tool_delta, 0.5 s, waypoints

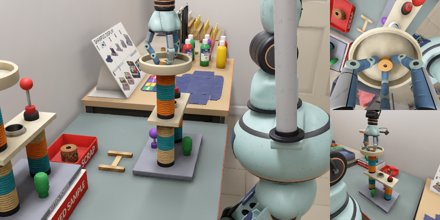R -1 323 1108, 1 100 0, 98 -1 -19, 35, tips 0 -24 146, 23 12 147, -23 13 147. Base. Camera 706, 0 40 92, 100 0 0

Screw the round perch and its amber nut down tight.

R501499505500501500477t500517493i478488489m522487488 B500500500
